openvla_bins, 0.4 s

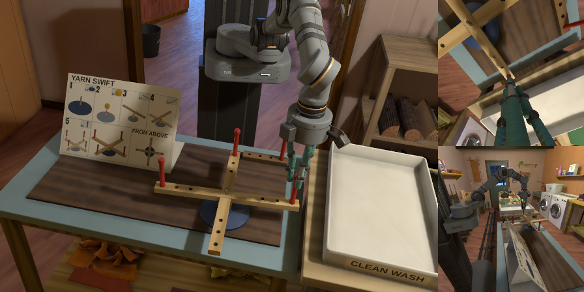R 197 84 1031, -4 81 58, -3 -58 81, 21. Base. Camera 820, 6 -81 -59

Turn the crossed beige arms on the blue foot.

123 96 171 128 128 128 41 128 128 128
